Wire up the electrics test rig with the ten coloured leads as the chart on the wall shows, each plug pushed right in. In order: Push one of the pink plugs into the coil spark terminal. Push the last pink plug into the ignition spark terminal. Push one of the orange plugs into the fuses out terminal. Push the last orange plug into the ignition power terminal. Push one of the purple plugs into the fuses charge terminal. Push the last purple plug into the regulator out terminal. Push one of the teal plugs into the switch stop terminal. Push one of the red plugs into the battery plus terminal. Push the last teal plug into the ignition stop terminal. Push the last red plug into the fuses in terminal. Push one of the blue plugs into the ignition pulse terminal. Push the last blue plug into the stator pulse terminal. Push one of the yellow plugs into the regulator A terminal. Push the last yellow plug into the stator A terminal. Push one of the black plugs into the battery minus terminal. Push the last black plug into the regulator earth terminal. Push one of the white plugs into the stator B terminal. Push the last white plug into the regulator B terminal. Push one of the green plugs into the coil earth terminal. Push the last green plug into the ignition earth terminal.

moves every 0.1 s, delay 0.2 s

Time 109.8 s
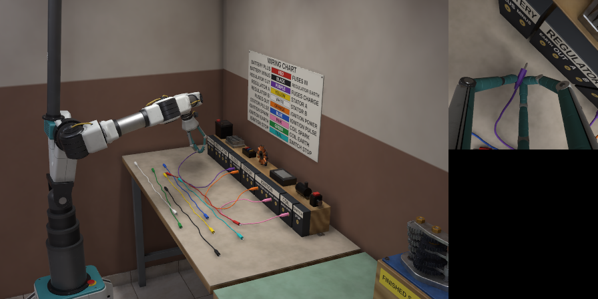C520 R469723870529594520555500417005t500482698i505501700m498502699e437640768

R522518504
hold
R504504502
hold
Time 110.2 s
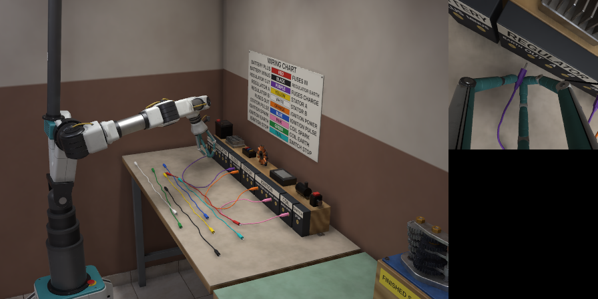C520 R481729868533594513537500407005t500482698i505501700m498502699e435645773

hold
hold
R500499501500502500500t500519494i470485484m524485487
R502499503500504500500m525485486
R505499504500504500500
